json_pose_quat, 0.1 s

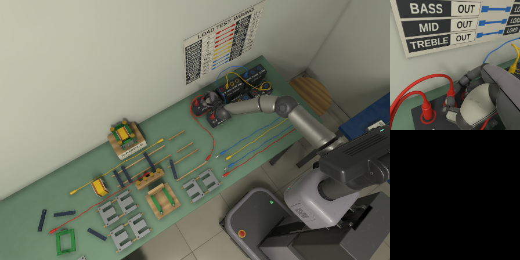R 715 -84 82, 63 33 -71, 47 -88 1, 2, tips 15 28 90, 15 47 92, 6 38 52, -8 37 46. Base. Camera 224 442 1329, 28 -28 -92, -68 -73 1
{"arm": {"position": [0.715, -0.084, 0.082], "rotation": [0.090, -0.895, -0.227, -0.373], "gripper": 0.002, "thumb": [0.015, 0.028, 0.090], "index": [0.015, 0.047, 0.092], "middle": [0.006, 0.038, 0.052], "ring": [-0.008, 0.037, 0.046]}, "base": [0.000, 0.000, 0.000]}

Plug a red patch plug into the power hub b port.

{"arm": {"position": [0.713, -0.083, 0.072], "rotation": [0.092, -0.896, -0.227, -0.370], "gripper": 0.000, "thumb": [0.017, 0.047, 0.080], "index": [0.019, 0.030, 0.080]}}
